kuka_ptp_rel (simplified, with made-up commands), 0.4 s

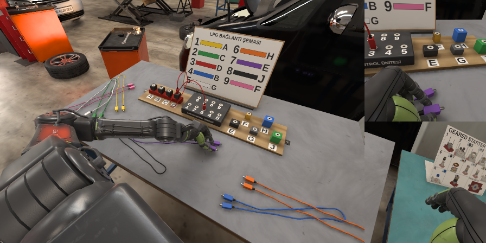R joints 77 79 -63 105 76 -68 40, 495 -393 1036, 4 17 -98, 98 -17 1, 96, tips 15 -12 123, 21 106 124, 4 106 125, -13 107 122, -28 104 102. L joints 12 68 -37 122 29 -37 92, 447 227 849, 20 -60 -77, -95 -32 0, 3, tips 15 -31 124, 16 -54 125, 7 -44 65, -10 -41 57, -22 -41 52. Torso joints 405. Base. Head 42 45. Camera 82 54 1376, 53 47 -71, 66 -75 0

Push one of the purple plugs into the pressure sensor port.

R: PTP_REL {A1 0.00, A2 -0.06, A3 -0.01, A4 -0.05, A5 -0.02, A6 -0.01, A7 0.00}
L: PTP_REL {A1 17.09, A2 0.57, A3 -3.42, A4 2.28, A5 17.98, A6 -14.80, A7 -17.60}
L: GRIP(0.0)
L: SET_thumb({thumb_x -1.3, thumb_y 7.1, thumb_z 3.2})
L: SET_index({index_x -2.2, index_y -5.8, index_z 3.4})
L: SET_middle({middle_x 0.0, middle_y -1.1, middle_z -0.5})
L: SET_ring({ring_x -0.6, ring_y -2.4, ring_z -0.9})
